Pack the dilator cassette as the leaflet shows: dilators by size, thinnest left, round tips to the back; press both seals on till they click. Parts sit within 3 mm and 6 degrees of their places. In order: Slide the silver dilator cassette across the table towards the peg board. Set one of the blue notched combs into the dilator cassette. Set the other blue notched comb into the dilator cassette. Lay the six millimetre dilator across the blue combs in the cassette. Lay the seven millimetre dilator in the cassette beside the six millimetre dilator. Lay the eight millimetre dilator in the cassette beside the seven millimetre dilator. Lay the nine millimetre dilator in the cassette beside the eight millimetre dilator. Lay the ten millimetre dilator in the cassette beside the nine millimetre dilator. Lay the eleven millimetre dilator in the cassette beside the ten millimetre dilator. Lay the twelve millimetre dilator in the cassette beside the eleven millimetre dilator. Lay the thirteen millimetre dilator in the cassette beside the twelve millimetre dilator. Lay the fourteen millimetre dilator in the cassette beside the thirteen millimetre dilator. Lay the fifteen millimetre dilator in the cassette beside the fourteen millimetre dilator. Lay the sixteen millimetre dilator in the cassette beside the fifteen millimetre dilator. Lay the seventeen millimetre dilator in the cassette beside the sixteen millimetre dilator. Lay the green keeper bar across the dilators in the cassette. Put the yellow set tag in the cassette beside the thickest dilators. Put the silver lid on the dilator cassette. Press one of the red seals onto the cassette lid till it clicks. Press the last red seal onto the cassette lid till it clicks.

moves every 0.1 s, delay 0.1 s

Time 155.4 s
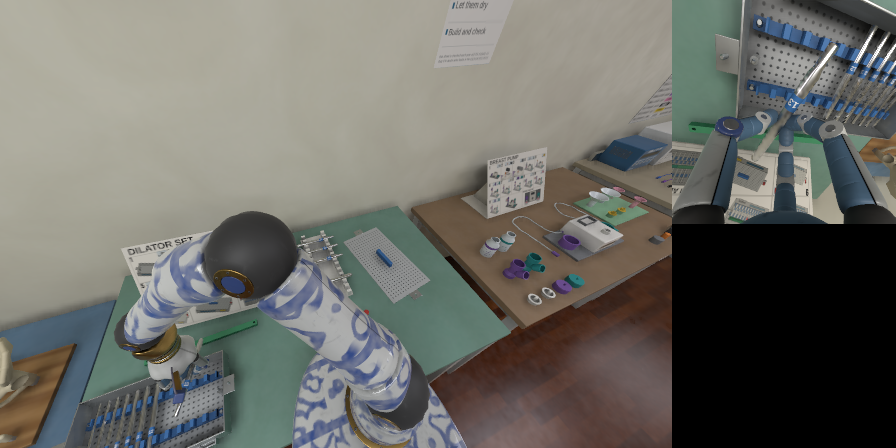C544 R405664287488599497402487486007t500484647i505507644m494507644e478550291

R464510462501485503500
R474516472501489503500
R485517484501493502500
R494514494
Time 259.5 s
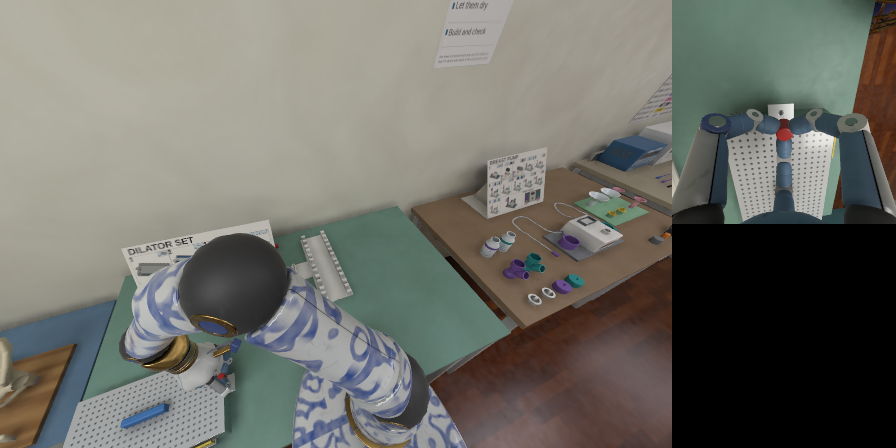C544 R431667286520598497483500401012t500486631i512507630m487507631e477549281

R500506500
R500503500
Ri481490486m520487480
hold
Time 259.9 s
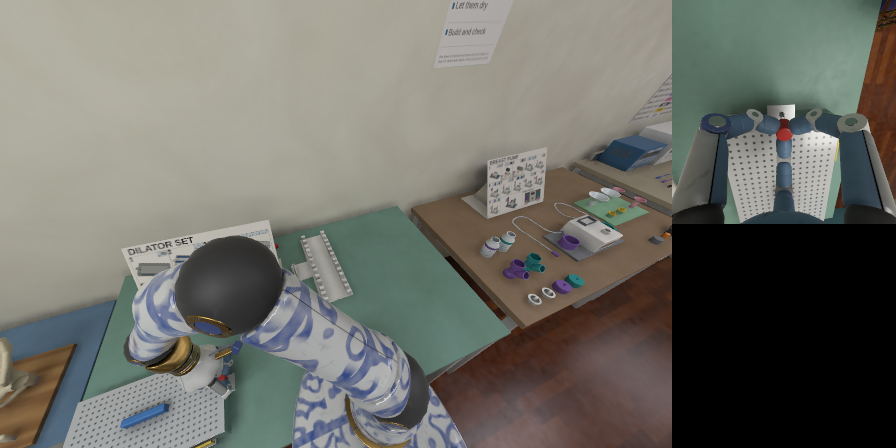C544 R430669285520598496483500401012t500486631i512507630m487507631e475550282

hold
hold
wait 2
R501501500501499504500
R501502500501499511500
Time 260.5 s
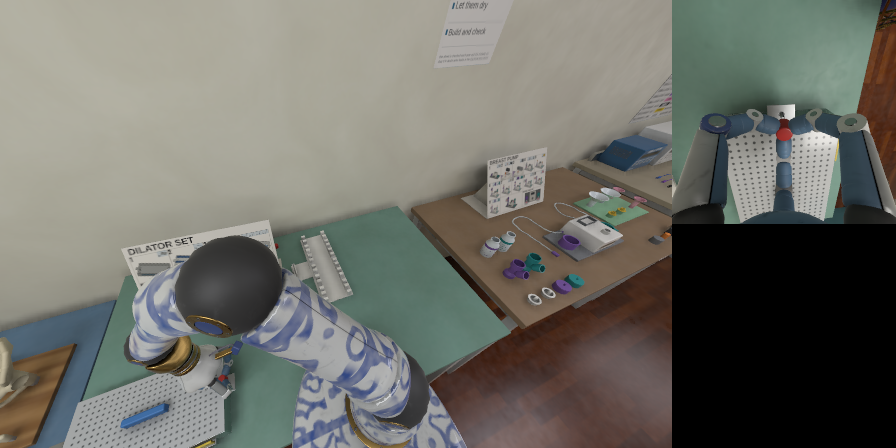C544 R430669285520598496483500401012t500486631i512507630m487507631e475550282

R501503500501500513500
R501504500501500508500
R500505500
R500505500500500501500
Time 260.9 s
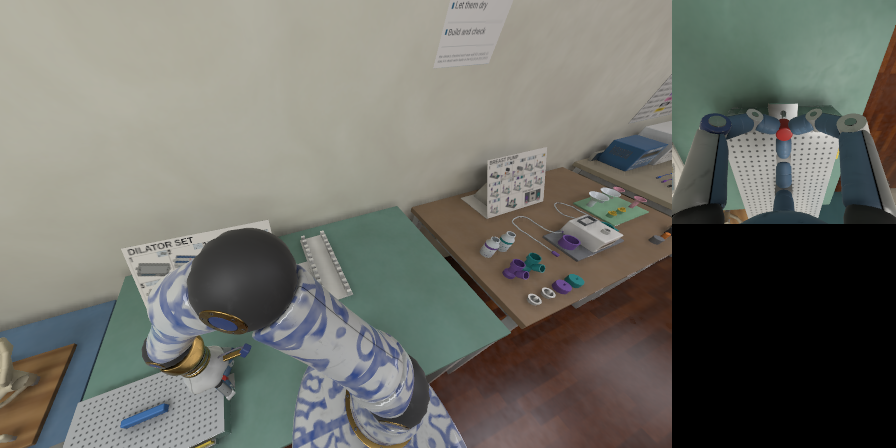C544 R430670285506600498484499401012t500486631i512507630m487507631e479547281

R501505501
R500506501
R500506500
R500505500
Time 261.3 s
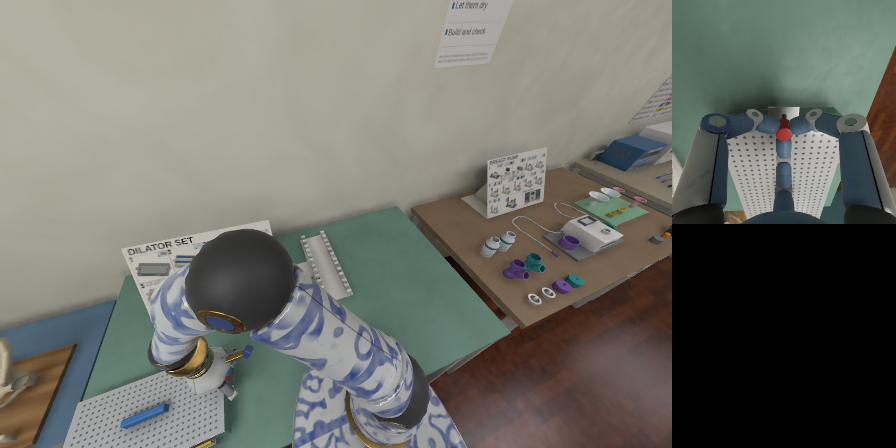C544 R430673286505600498484499401012t500486631i512507631m487507631e478548281

R501505500
R500500500
Ri482490487
hold
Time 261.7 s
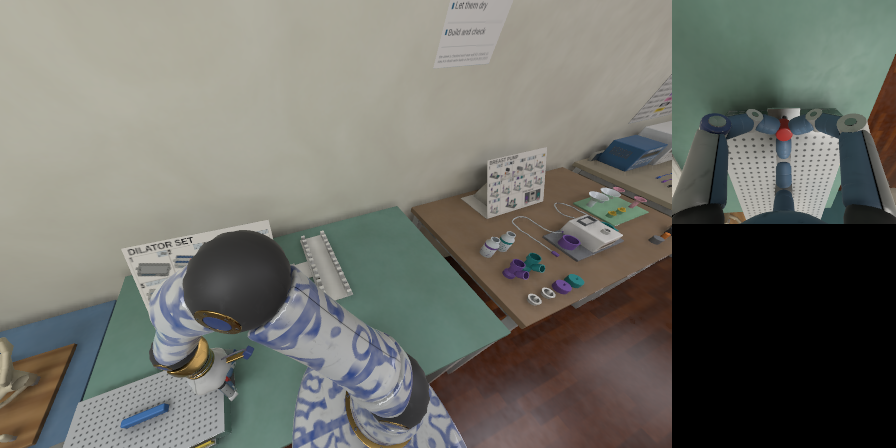C544 R430674286505600498484499401012t500486631i512507630m487507631e477548282

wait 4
R500501500
R500501499
hold
R500501498
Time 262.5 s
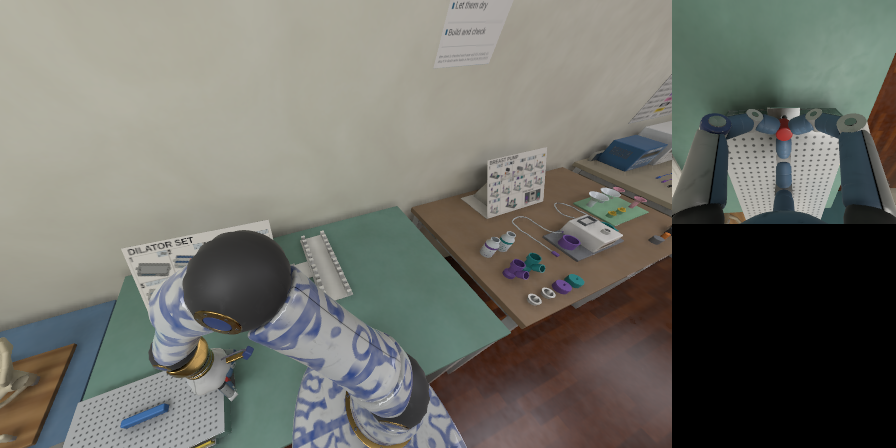C544 R430674285505600498484499401012t500486631i512507631m487507631e477548282

R500500498
R501500499
hold
R502500500
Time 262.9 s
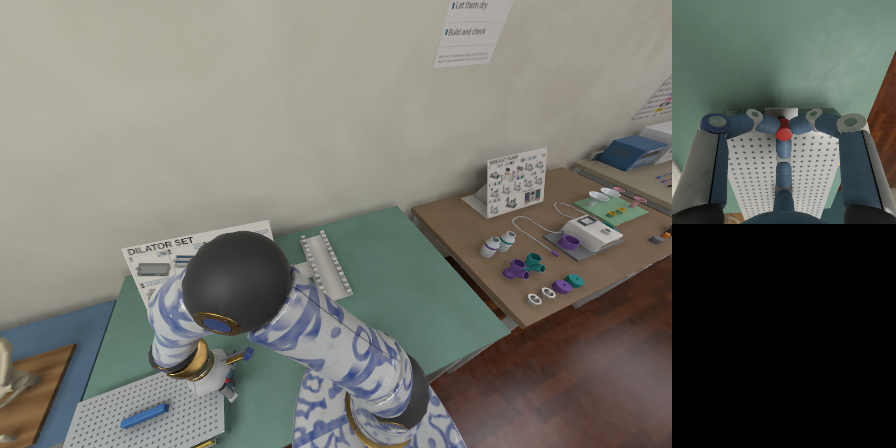C544 R430674285505600498484499401012t500486631i512507631m487507631e477548281

R502500501
R501500502
R500500502
R499500501
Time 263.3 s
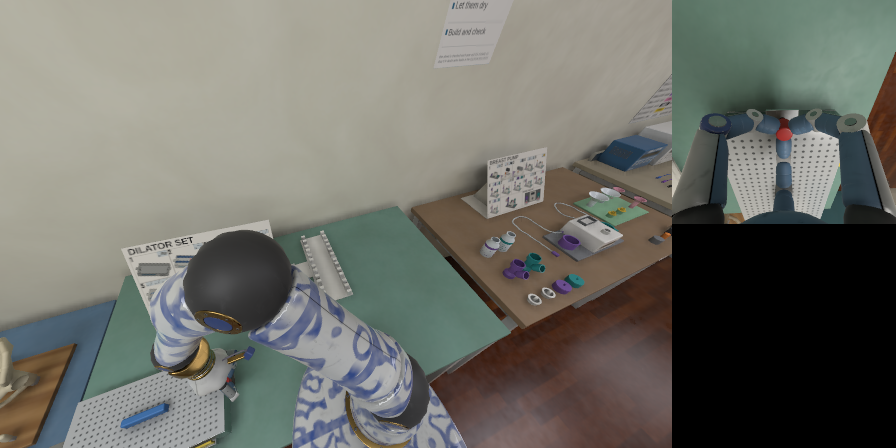C544 R431674285505600498484499401012t500486631i512507631m487507631e478548282

R498500500
hold
R500499499
hold
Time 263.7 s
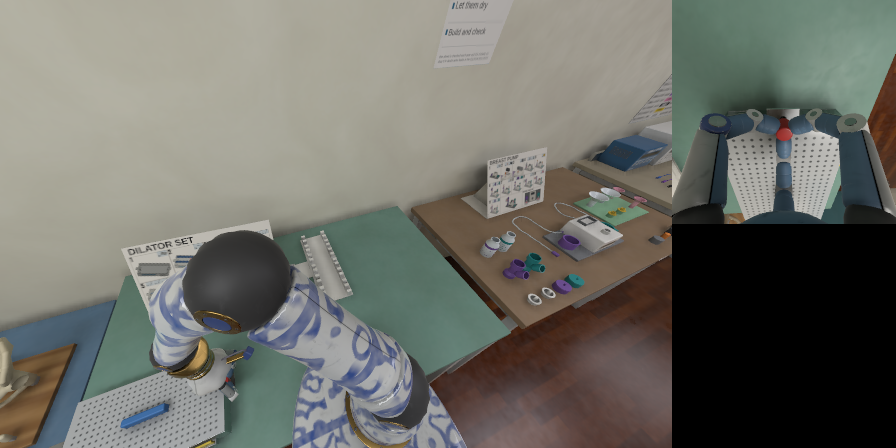C544 R430674285505600498484499401012t500486631i512507631m487507631e477548282

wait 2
R500501500
R500504500
R500505500
R500505500
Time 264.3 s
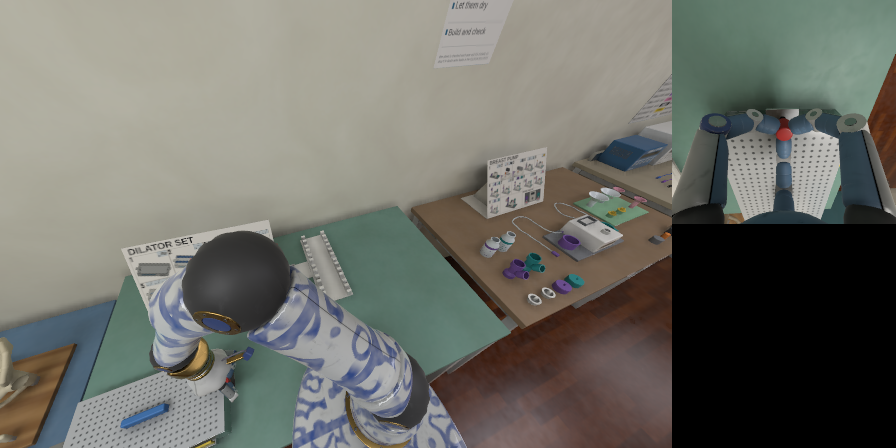C544 R430675285505600498484499401012t500486631i512507631m487507631e477548282

R500505500
R500505500
R500504500
R500500500
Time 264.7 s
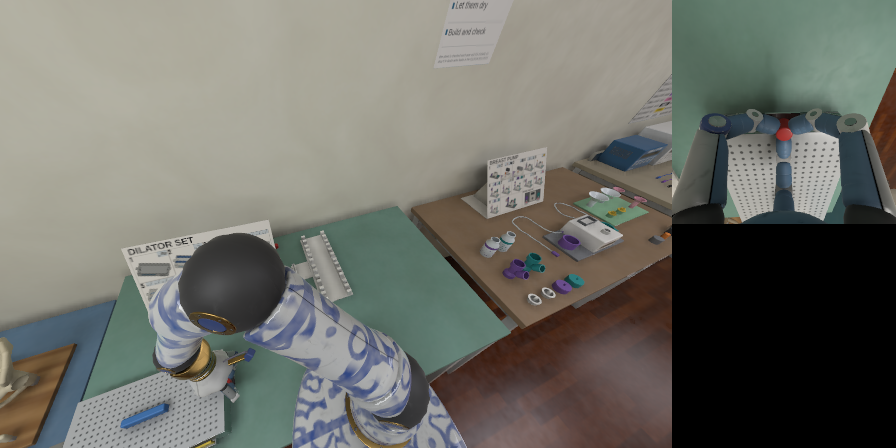C544 R430677285505600498484499401012t500486631i512507631m487507631e476549282

hold
Rt500515488i482491488m521487479
hold
hold
